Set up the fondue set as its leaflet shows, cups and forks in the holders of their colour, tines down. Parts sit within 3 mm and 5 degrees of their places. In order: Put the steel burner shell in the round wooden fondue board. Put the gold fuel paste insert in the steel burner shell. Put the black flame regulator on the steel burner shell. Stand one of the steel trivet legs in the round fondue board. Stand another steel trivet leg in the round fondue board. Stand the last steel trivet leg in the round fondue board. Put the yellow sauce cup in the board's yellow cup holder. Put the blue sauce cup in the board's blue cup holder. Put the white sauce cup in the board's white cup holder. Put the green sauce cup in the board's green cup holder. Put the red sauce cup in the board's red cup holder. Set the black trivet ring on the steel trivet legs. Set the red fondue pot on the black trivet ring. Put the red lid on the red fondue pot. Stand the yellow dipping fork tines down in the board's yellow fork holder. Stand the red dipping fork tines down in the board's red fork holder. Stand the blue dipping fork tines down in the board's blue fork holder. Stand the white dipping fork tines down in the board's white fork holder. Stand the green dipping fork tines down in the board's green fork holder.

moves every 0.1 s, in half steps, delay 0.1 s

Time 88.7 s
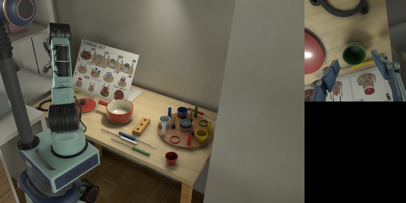C534 R378736635512598518417500555077e402624555

R500520500
R500510498
hold
R500500500
R500498500500500500469
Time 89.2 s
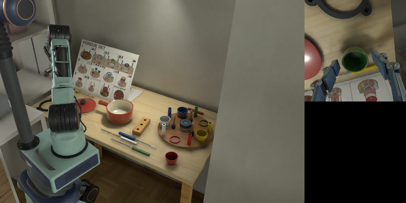C534 R378740635512598518417500556077e402625556

hold
R500500500
hold
hold
hold
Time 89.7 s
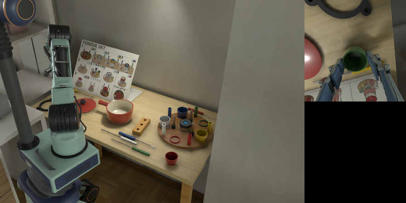C534 R378739635512598518417500556054e402625556

hold
R500500500500500500490
hold
hold
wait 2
R502484500
